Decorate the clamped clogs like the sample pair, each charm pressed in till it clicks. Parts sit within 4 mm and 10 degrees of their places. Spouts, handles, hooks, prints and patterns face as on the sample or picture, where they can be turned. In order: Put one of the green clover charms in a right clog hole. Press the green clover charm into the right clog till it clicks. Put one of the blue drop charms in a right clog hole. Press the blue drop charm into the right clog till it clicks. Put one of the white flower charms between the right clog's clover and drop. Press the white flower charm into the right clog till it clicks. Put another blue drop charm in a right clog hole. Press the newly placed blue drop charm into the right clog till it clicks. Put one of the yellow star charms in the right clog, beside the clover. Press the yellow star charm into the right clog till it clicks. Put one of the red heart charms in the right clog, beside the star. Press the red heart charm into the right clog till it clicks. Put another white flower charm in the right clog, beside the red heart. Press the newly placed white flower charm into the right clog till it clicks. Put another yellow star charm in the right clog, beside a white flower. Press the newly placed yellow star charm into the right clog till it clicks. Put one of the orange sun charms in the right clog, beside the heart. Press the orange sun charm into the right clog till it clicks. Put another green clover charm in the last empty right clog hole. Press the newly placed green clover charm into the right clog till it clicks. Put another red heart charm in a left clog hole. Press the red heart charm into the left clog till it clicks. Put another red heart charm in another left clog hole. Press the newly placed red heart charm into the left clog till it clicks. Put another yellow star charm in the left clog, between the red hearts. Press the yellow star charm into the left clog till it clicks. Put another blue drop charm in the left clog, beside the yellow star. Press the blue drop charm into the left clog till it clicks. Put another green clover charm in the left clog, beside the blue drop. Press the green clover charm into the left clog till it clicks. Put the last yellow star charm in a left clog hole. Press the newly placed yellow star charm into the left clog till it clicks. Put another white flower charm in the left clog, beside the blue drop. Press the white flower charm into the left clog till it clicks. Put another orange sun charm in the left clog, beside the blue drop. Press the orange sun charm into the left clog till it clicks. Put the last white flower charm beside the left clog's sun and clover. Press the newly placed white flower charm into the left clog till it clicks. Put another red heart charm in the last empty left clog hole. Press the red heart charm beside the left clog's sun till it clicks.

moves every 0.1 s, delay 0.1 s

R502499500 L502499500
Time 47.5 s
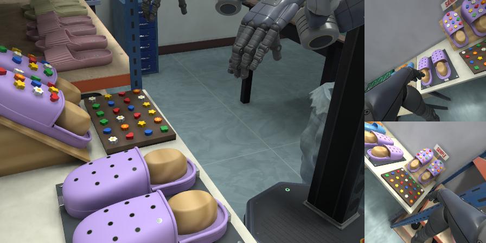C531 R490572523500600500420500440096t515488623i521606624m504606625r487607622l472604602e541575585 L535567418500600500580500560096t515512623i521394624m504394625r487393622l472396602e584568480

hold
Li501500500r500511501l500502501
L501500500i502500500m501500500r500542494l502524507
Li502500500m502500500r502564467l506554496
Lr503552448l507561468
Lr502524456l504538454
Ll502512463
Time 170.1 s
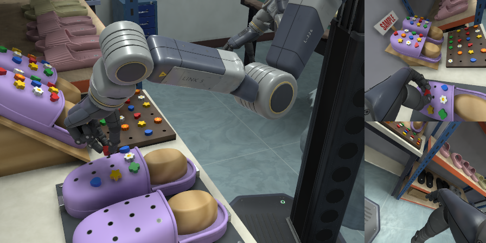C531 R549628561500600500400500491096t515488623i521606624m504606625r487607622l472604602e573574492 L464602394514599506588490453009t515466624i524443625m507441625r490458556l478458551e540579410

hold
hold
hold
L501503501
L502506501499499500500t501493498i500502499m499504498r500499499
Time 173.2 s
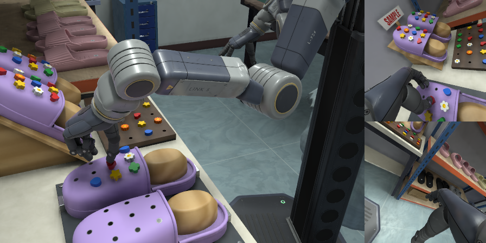C531 R550628561499600500400499491096t515488623i521606624m504606625r487607622l472604602e573574492 L461606396507599508591497458028t515474623i523431625m506431625r490459566l479461559e541581412

L500504502
L497486503t500502502i500502500m500502500
L497477509501502502500t501501501i500501500
L500476520499504503500t501494498i500504499m500504499r500500498l500500499
L502488536498505503500t501489497i500506499m500506498r500500497l501500497
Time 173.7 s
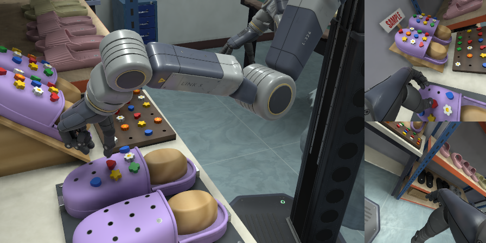C531 R549628561500600500400500491096t515488623i521606624m504606625r487607622l472604602e573574492 L459602397508599509590496457029t515476625i523432625m506432625r490459566l479461559e539580412

L502500548499506503500t500498500i500499500m500501500r499500500l501500500
L500506552499506502500t500497500i500499500m500500501r499500500l501500500
L500508552499505501500t499505502i500497501m500497502r500500502l500500502
L501509552499505502500m500498501
L501510552499505502500
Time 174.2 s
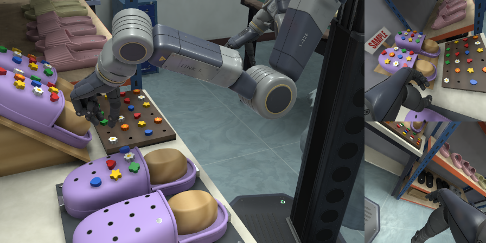C531 R549628561500600500400500491096t515488623i521606624m504606625r487607622l472604602e573574492 L459601422505600506585499448021t516470624i523433625m506435625r490460565l479461559e543584421

L501510552498505502500
L501510552498505502500
L501512552499505501500
L501515549499506501500
L501521539499506502500
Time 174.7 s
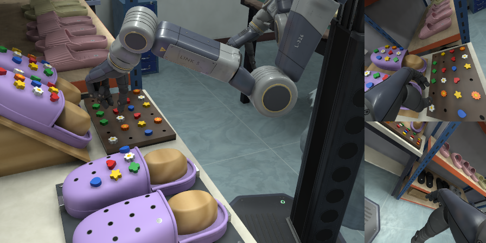C531 R550628561500600500400500491096t515488623i521606624m504606625r487607622l472604602e573574492 L459608453502600502579499439025t515473625i523433625m506433626r490459566l479461560e547588430

L502525528499505502500
L502522515499503501500
L501515505499502501500
L501507500
hold
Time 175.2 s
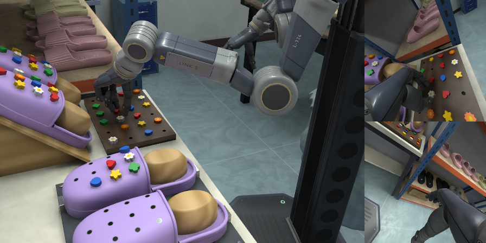C531 R549628561500600500400500491096t515488623i521606624m504606625r487607622l472604602e573574492 L459618463500600500575499433025t515473625i523433625m506433626r490459566l479461560e549589432

hold
hold
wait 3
L500500499
hold
hold
